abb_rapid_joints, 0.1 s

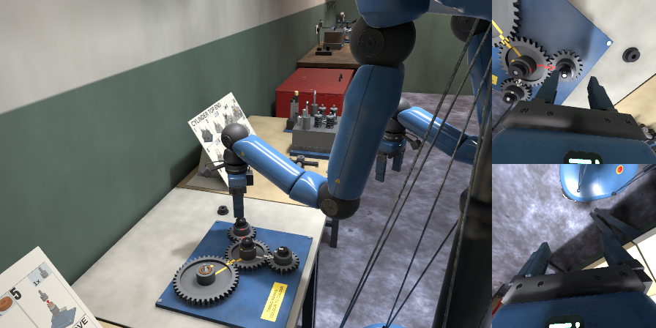R joints 0 -29 138 0 -109 0, 251 -215 108, 0 0 -100, 0 100 0, 94. L joints 12 3 110 0 -113 -139, 437 292 107, 0 0 -100, 80 -60 0, 56. Torso joints 756. Base. Camera -303 866 697, 70 -57 -43, -65 -76 -4
T_ROB_R: MoveAbsJ [-0.4,-28.7,137.6,0.0,-108.9,0.4], vmax, fine, tool0;
T_ROB_R: g_MoveTo 94.0;
T_ROB_L: MoveAbsJ [11.9,3.3,109.8,-0.2,-112.9,-138.9], vmax, fine, tool0;
T_ROB_L: g_MoveTo 55.8;
Set_torso [755.8];
Set_base [0.0,0.0,0.0];

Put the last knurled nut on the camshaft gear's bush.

T_ROB_R: MoveAbsJ [-0.3,-28.7,137.6,0.0,-108.8,0.3], vmax, fine, tool0;
T_ROB_L: MoveAbsJ [10.2,6.3,105.7,-0.3,-111.7,-117.7], vmax, fine, tool0;
